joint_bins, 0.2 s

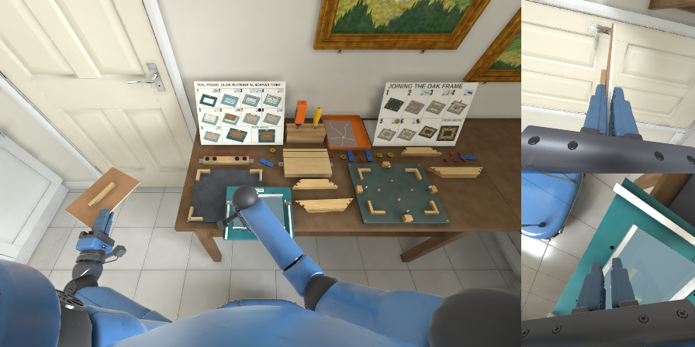R joints -38 11 90 -1 -100 86, 423 45 58, 3 0 -100, 75 66 2, 14. L joints 67 -10 96 92 -62 -4, 414 502 179, 100 9 -1, -1 -1 -100, 10. Torso joints 711. Base. Head 0 55. Camera 103 0 856, 57 0 -82, 0 -100 0

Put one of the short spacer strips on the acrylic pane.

119 135 120 128 130 86 37 128 128 128 128 128 128 0 128 128 128 128 128 128
